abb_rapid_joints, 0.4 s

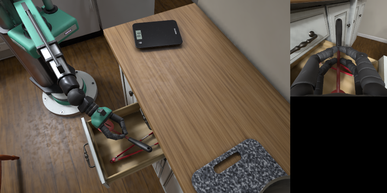R joints 18 66 95 42 -32 43, 883 -182 774, 91 8 -40, 9 -100 0, 0, tips 19 -8 147, 18 8 146, -18 9 146, -18 -11 147. Torso joints 542. Camera 1153 -373 1601, -32 41 -85, 79 62 0
MoveAbsJ [18.3,65.7,95.1,42.3,-32.5,42.8], vmax, fine, tool0;
g_MoveTo 0.1;
Set_thumb [18.6,-8.1,146.8];
Set_index [18.4,8.0,146.4];
Set_middle [-18.4,9.4,146.4];
Set_ring [-18.4,-10.6,147.0];
Set_torso [542.2];

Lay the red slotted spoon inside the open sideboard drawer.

MoveAbsJ [18.3,65.1,94.4,43.9,-31.8,41.5], vmax, fine, tool0;
Set_thumb [18.5,-8.0,146.8];
Set_index [18.4,8.3,146.3];
Set_middle [-18.4,-3.6,140.3];
Set_ring [-18.4,4.4,140.5];
Set_torso [494.2];
